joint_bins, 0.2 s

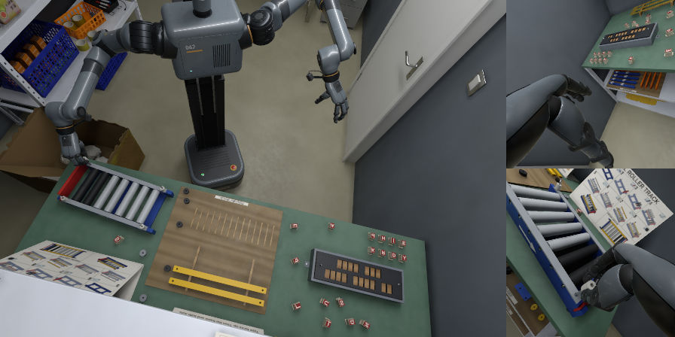R joints -49 39 36 114 68 -50 -17, 263 -605 111, 2 0 -100, 99 -16 2, 10, tips 17 34 123, 25 61 125, 6 61 124, -14 43 56. L joints 90 138 -98 128 -101 51 -139, 399 442 324, 0 0 -100, -90 -43 0, 96, tips 17 13 122, 29 -106 123, 6 -107 125, -18 -107 121. Torso joints 799. Base. Camera 951 -139 1178, -39 20 -90, 29 95 9

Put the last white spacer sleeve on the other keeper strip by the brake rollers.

131 127 123 123 126 132 125 0 128 128 128 128 128 128 128 128 128 128 128 128 128 128 128 128 128 128 128 255 128 128 128 128 128 128 128 128 128 128 128 128 128 128 128 128
